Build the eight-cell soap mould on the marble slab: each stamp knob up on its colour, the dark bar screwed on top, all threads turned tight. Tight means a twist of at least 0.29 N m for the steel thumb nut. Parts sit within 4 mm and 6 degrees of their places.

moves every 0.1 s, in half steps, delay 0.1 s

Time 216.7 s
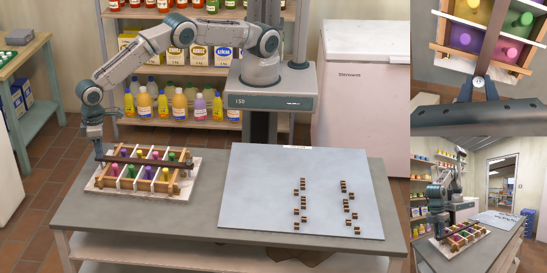C533 R405737592499600499517499401022e474647638

R500500500500542500500
R500500500500570500500
R500500500500594500500e516502480
R500500500500610500500
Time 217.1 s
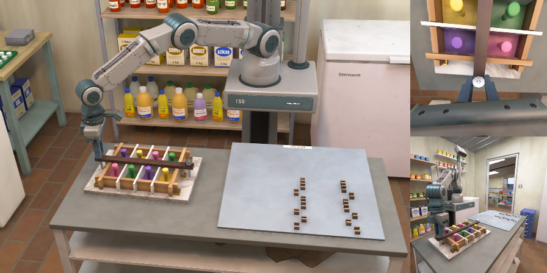C533 R405737592499600499490499401022e475647637

R500500500500614500500
R500500500500614500500
R500500500500614500500
R500500500500614500500
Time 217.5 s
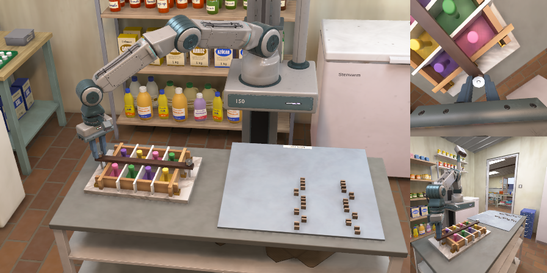C533 R405737592499600499422499438022e478648633

R500500500500614500500
R500500500500614500500
R500500500500616500500
R500500500500616500500e510514482
